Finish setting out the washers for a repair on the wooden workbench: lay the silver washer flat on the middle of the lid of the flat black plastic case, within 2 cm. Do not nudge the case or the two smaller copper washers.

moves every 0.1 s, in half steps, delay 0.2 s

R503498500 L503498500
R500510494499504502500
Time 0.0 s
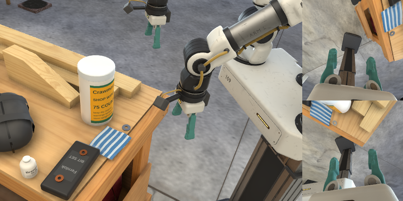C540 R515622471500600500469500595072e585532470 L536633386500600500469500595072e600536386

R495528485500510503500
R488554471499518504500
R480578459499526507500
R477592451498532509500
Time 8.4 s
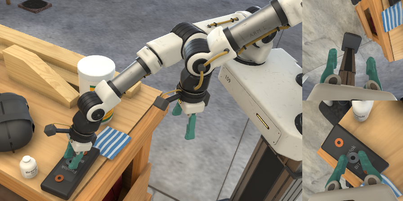C540 R461682389469593482449500586027e538600437 L536633386500600500469500595072e601536386

R503508505
R503506503
hold
hold
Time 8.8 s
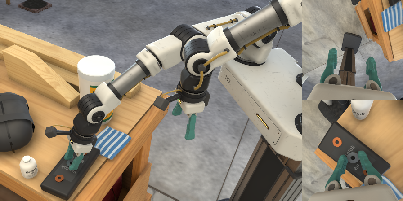C540 R462684390470593482449500586027e538602437 L536633386500600500469500595072e601536386

hold
hold
R503498503
R505498504
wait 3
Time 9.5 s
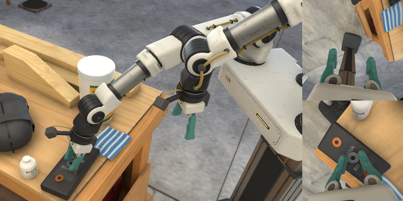C540 R462684390470593482449500586027e538602437 L536633386500600500469500595072e601536386

R504498501500500500511
hold
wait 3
R502496501
R502492501
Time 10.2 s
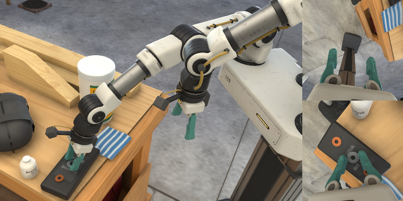C540 R462684390470594482449500586035e538601437 L536633386500600500469500595072e601536386

R503486503
R506476502500500500534
R507462504
R515442507
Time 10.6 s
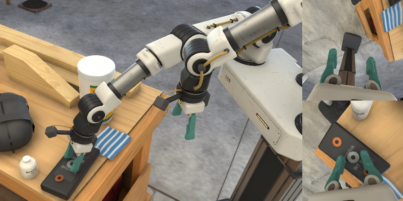C540 R462683390470593482449500586038e538601437 L536633386500600500469500595072e601536386

R530424518
R542418525
R546428529500500500500
R542448525
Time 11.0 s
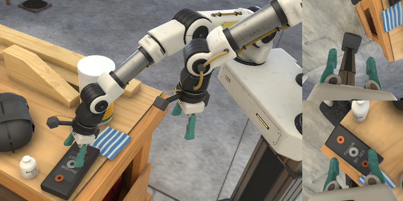C540 R464674391469593482449500586072e539587438 L536633386500600500469500595072e601536386

R531468519
R519484511
R509492505
hold
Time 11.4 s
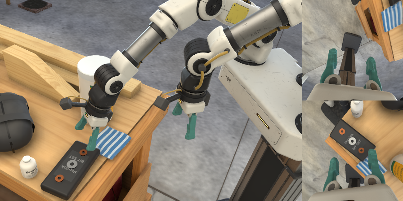C540 R472662396469593481449500586072e543570441 L536633386500600500469500595072e600536386

R503498500
hold
hold
hold
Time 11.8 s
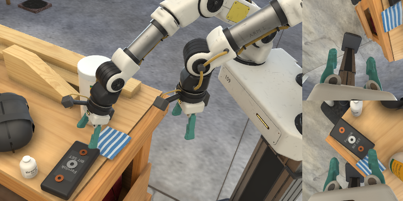C540 R473662396469593481449500586072e544569441 L536633386500600500469500595072e600536386

hold
hold
hold
hold
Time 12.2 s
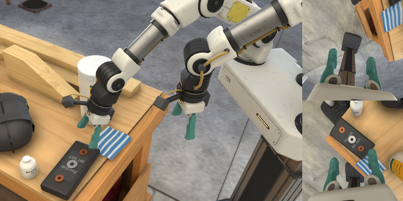C540 R473662396469593482449500586072e544569441 L536633386500600500469500595072e601536386

hold
hold
hold
hold
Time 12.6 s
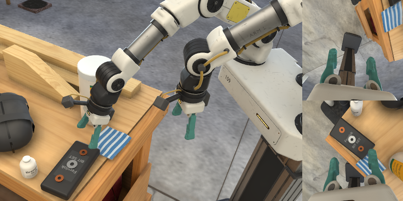C540 R473662396469593482449500586072e544569441 L536633386500600500469500595072e601536386

done
